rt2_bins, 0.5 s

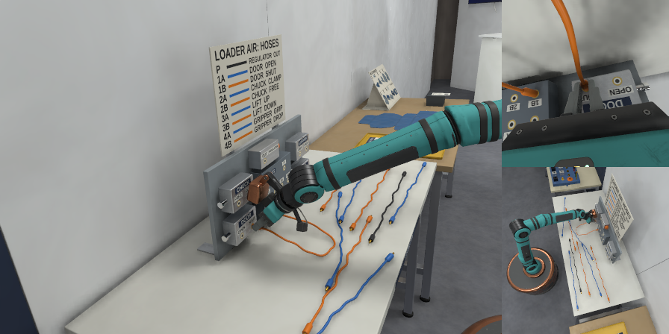R 774 410 68, 69 16 -71, -23 97 0, 13. Camera 62 1135 650, 66 -66 -36, -73 -68 -8

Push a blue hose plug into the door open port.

0 122 127 132 129 127 129 190
